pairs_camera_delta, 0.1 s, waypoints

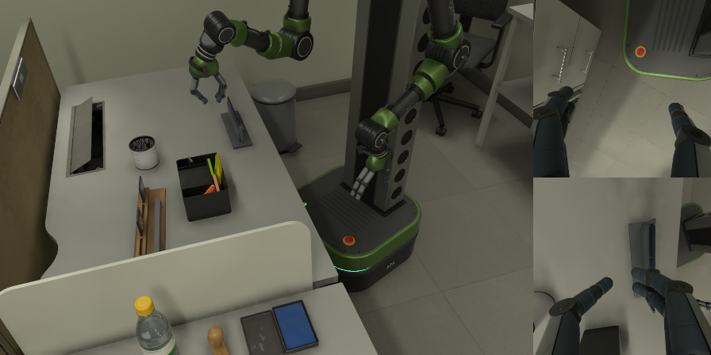R -178 -256 1489, 11 71 70, 96 -26 11, 25, tips 0 -22 145, 12 21 147, -12 21 147. L 346 36 1537, -9 82 57, 80 -28 54, 126, tips 0 75 145, 12 -74 147, -12 -74 147. Base. Camera 1649, -5 -76 -65

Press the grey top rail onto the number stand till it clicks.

R: position x=-80 y=+59 z=-64 rotation rx=-0.1 ry=-1.1 rz=-1.4 grip=+1 thumb thumb_x=+0 thumb_y=+0 thumb_z=+0 index index_x=+0 index_y=+0 index_z=+0 middle middle_x=+0 middle_y=+0 middle_z=+0 | L: position x=+0 y=+1 z=+0 rotation rx=+0.3 ry=+0.4 rz=-0.3 | base forward=+0 left=+1 turn_left=+0.0
